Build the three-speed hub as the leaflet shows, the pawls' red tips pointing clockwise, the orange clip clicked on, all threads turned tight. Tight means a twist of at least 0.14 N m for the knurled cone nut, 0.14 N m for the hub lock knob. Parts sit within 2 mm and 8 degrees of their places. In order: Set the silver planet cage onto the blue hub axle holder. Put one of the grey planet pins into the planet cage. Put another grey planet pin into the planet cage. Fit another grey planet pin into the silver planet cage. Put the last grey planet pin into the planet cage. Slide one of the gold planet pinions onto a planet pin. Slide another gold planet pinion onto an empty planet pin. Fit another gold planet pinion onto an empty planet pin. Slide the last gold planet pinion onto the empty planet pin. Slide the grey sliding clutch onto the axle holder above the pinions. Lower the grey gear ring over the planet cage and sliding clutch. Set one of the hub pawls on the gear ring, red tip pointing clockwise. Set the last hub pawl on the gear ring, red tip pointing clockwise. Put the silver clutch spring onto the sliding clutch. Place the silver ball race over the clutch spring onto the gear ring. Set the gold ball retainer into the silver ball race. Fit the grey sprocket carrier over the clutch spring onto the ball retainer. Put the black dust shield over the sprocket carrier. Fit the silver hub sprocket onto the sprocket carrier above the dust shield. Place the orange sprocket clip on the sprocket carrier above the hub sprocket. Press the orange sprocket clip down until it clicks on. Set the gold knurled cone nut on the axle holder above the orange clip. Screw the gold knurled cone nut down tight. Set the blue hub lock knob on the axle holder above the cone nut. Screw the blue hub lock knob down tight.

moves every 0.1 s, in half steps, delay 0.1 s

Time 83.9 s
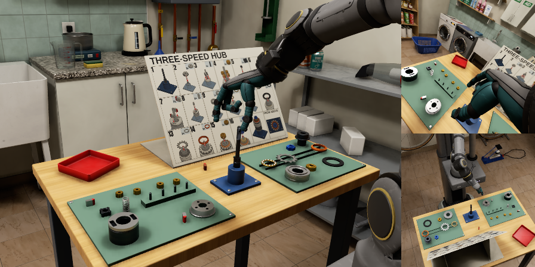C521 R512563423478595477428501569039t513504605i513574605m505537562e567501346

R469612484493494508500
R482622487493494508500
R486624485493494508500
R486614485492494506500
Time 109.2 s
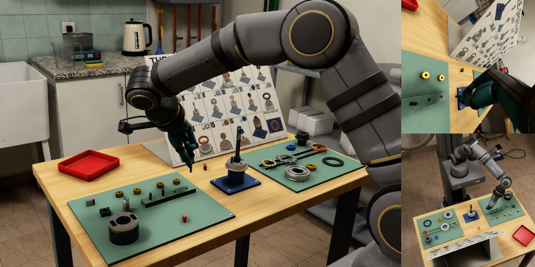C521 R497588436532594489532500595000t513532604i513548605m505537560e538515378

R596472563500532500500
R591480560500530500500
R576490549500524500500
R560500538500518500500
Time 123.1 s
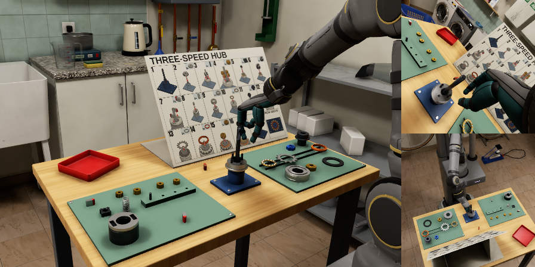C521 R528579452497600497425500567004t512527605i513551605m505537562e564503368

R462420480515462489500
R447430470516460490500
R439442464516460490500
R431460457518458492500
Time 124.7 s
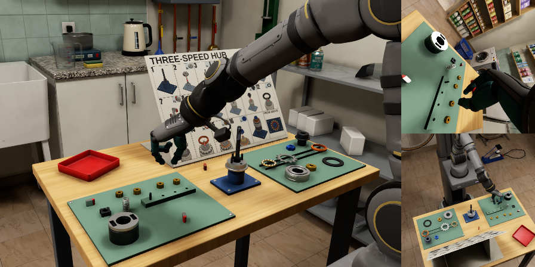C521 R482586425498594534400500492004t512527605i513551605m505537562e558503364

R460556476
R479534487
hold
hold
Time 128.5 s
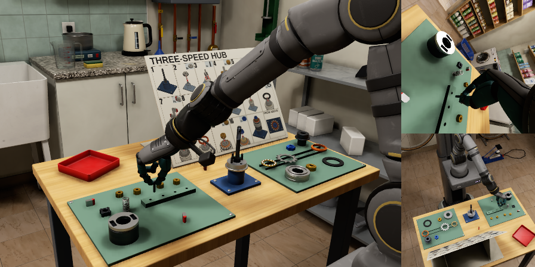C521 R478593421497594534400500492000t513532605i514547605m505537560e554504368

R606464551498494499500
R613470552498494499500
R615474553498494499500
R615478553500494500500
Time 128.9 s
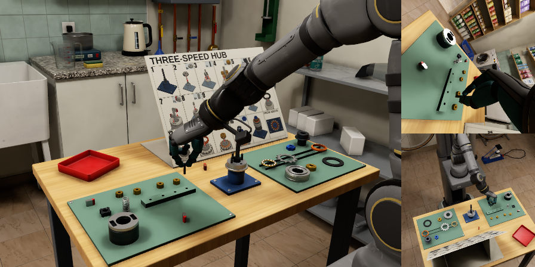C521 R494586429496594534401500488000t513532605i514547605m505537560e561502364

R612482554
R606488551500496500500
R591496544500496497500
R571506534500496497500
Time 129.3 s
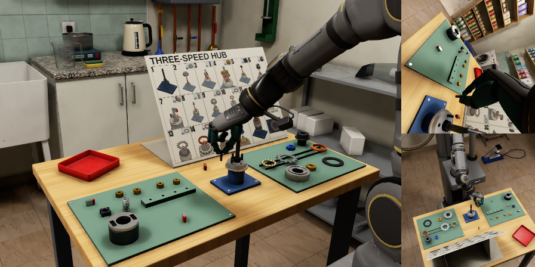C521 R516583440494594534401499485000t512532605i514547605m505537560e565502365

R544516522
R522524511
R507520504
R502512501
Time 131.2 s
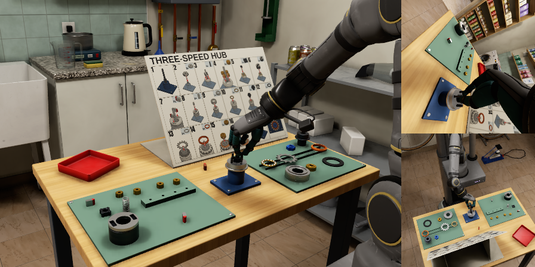C521 R524586443495594534401500484000t512532605i514547605m505537560e565503368

R499504502
R500504503
R500504503
R500504500
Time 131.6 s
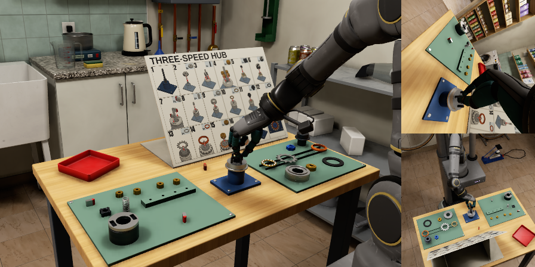C521 R524587443495594534401500484000t512532605i514547605m505537560e565503368

R500504500
R500506500
R502508501
R502510501
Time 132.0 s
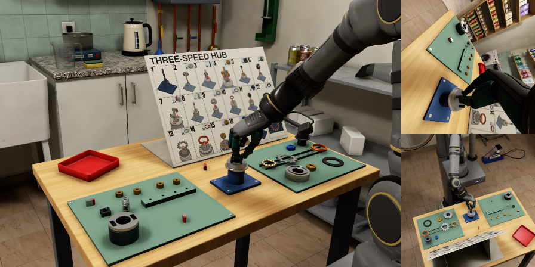C521 R524588443495594534401500484000t512532605i514547605m505537560e565503369

R500510500
hold
hold
hold
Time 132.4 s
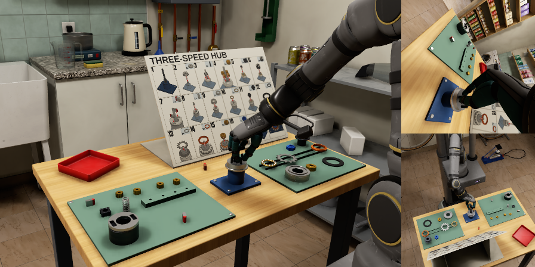C521 R524590443495594534401500484000t512532605i514547605m505537560e565503370

Ri500499500
Rt500501500
Rt500499500i500501500
Rt500498500i500501500
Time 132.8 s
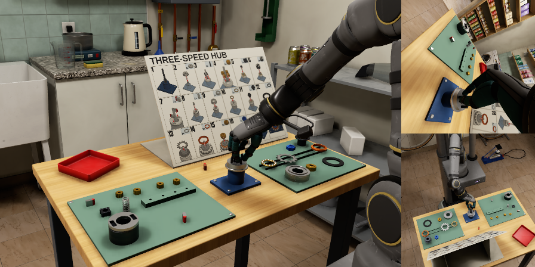C521 R524590443495594534401500484000t512532605i513547605m505537560e565503370

Rt500498500i500502500
Rt500497500i499503500
Rt500493500i499507500m500500501
Rt500492500i499508500
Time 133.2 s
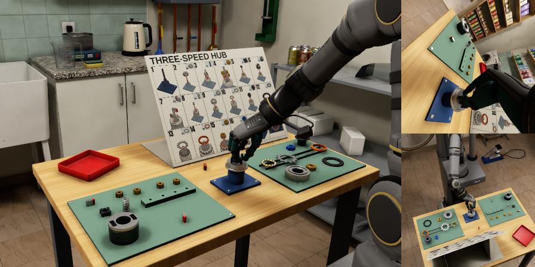C521 R524590443495594534401500484001t512529605i513549605m505537560e565503370

Rm500500501
Rm500500501
hold
hold
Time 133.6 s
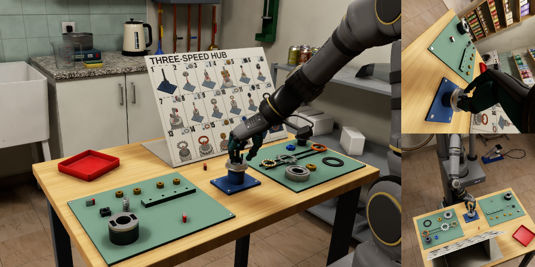C521 R524590443495594534401500484012t512522605i512556605m506537562e565503370

R502496501
R498484499
R495470496
R480470493500502500500
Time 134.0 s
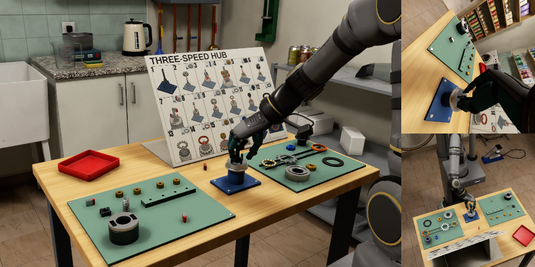C521 R523588443495594534401500484012t512522605i512556605m506537562e565503369

R460478492
R433498495500504500500
R412516498500506500500
R395534502499506502500
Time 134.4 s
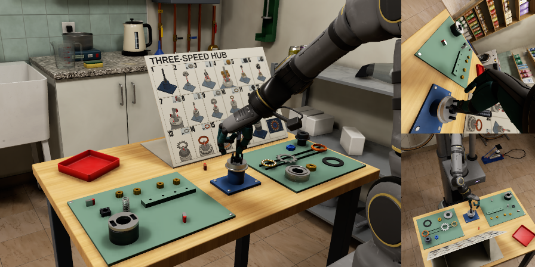C521 R516585442496594534401501485012t512522605i512556605m506537562e565503367

R387544506499508502500
R389548507502508501500
R397550507502508501500
R420548505
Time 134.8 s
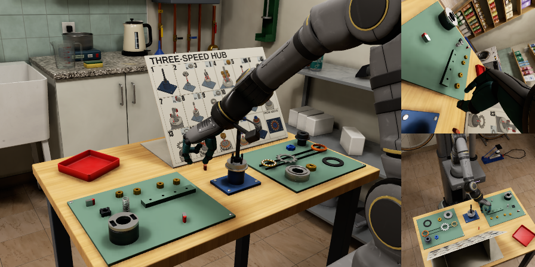C521 R496593442497594534401500490012t512522605i512556605m506537562e558506374

R445542503
R469526502502502501500
hold
hold
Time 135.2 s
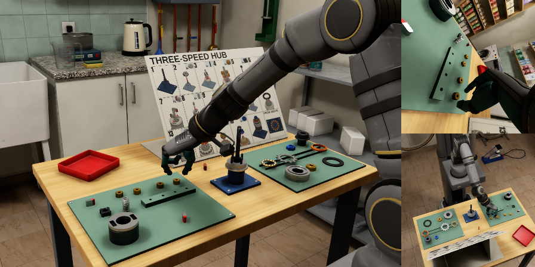C521 R487600443497594534400500492012t512522605i512556605m506537562e553510380

R502500501
hold
R502502501
R502510501
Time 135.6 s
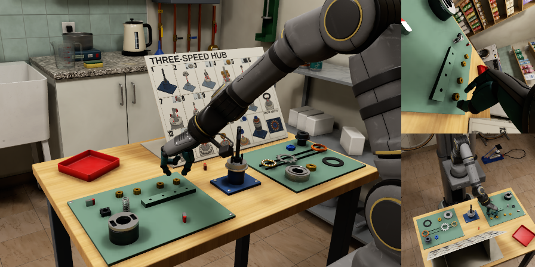C521 R487600443497594534400500492012t512522605i512556605m506537562e552510380

R503518500
R503524500
R503524500
R502516501
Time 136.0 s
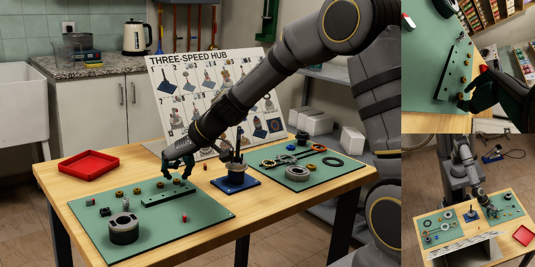C521 R487603443497594534400500492012t512522605i512556605m506537562e552511382

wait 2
R500500500
hold
Rt500504500i500497500
Rt501507500i501495500
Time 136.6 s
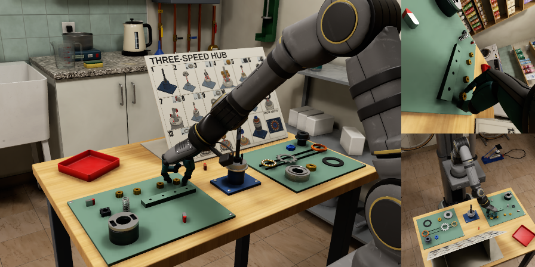C521 R487604443497594534400500492012t512522605i512556605m506537562e552511383

Ri501495500
Rt500506500i500494500
Rt500501500i500499500
Rt500505498i500495498
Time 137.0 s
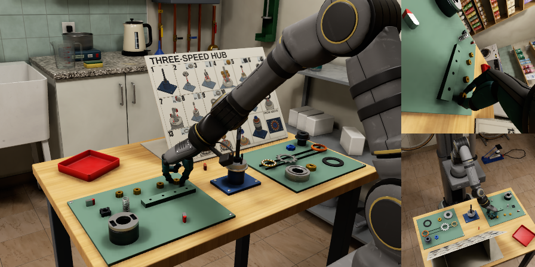C521 R487604443497594534400500492005t513527605i513552606m506537562e552511383

Rt501507497i501493497m500500497
hold
Rt500506499i501495499
Rt500505499m500500497
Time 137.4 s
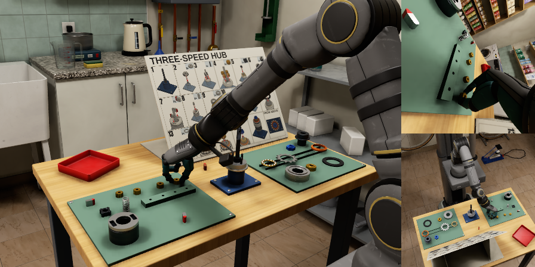C521 R487604443497594534400500492004t513528604i513551605m506537559e552511383

hold
hold
R507480501500498500500
R517458499500494500500
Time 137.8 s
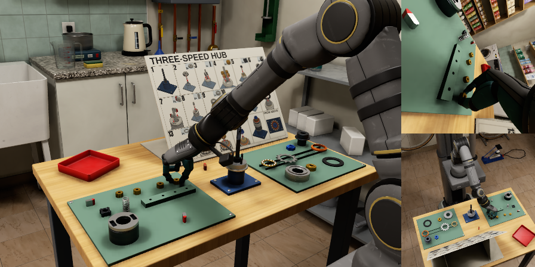C521 R487604443497594534400500492004t513528605i513552605m506537557e552511383

R542438494500490500500
R569432490498484499500
R594432486498480499500
R609436483498476499500
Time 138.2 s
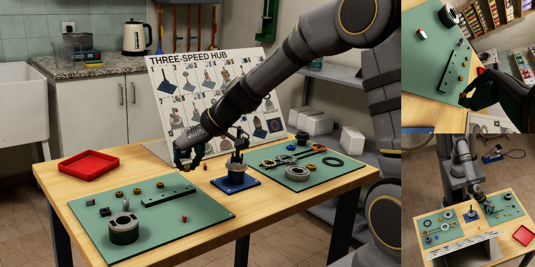C521 R495594441495594534401500485004t513528605i513552606m506537557e556507377

R618444482500476500500
R618450485498476499500t501506498i501494498
R606462493498480499500t501507498i501493498m500500499
R588474504498484499500t501508498i501492498m500500498
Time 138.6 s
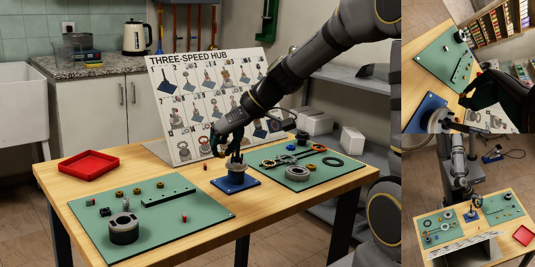C521 R515584439490594533404500471004t513528604i513551605m506537557e564503368

R558492518498488499500
R532508527497490500500
R512522526t501506498i501494498
R502528520500496500500t500504499i500495499
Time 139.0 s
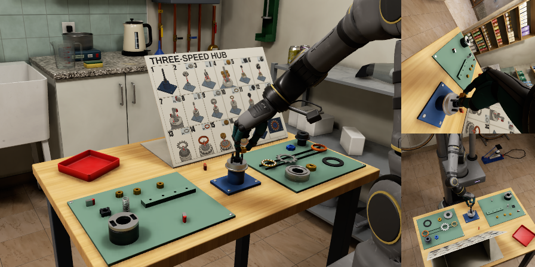C521 R524584442487594531407500464003t513528604i513551606m506537555e566504371

R497520510t501504499m500500501
Rt501505499
R499502502m500500502
hold
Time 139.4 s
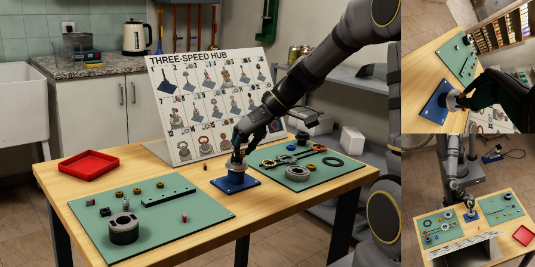C521 R524586443487594532407500463004t513528605i513551606m506537556e565504373

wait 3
R499502502
hold
R500506500
R500508500
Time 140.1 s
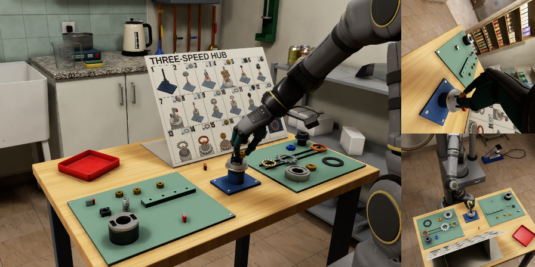C521 R524587443487594532407500463004t513528605i513551606m506537557e565504373

R500510500
R500510500
R500512500
R502512501
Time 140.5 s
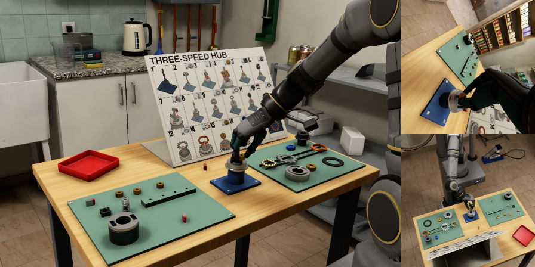C521 R524588443487594532407500463004t513528605i513551606m506537557e565505374

R502512501
R502510501
R500508500
hold
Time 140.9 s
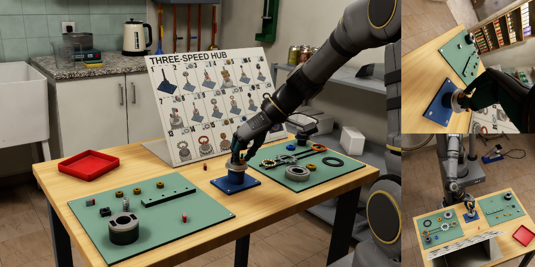C521 R524590443487594532407500463004t513528605i513551606m506537557e565505375

hold
hold
Rt500502499i501497499
Rt500501500i500501500
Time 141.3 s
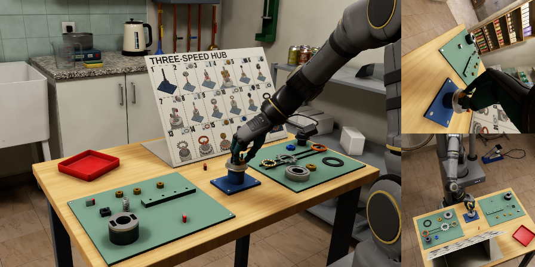C521 R524591443487594532407500463004t513528605i513551606m506537557e565505375

Rt500499500
Rt500498500i499502500
Rt500498500i499502500
Rt500497500i499503500
